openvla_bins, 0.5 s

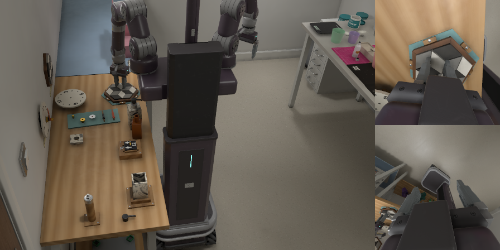R 302 -385 2120, -4 76 64, 85 37 -38, 94. L -376 -225 2251, -5 76 65, 95 24 -22, 35. Base. Camera 1336, 5 -76 -64

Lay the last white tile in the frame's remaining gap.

128 128 128 128 128 128 255 128 128 128 128 128 128 135 128 128 128
